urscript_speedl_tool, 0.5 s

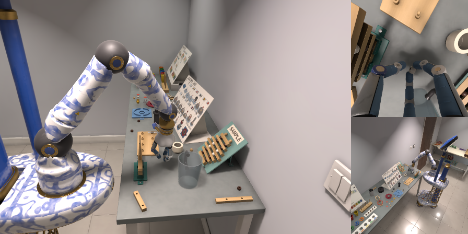R -22 641 868, -6 99 16, 99 4 12, 19, tips 0 -17 147, 15 9 146, -15 9 147. Base. Camera 701, 2 45 89, 100 -5 0

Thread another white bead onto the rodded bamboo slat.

speedl(in_tool([-0.065, -0.028, -0.021, 0.13, 0.29, 0.50]), a=5)
rq_move(224)
set_thumb([0.000, 0.000, 0.000])
set_index([0.000, 0.000, 0.000])
set_middle([0.000, 0.000, 0.000])
set_base([0.000, 0.000, 0.000])
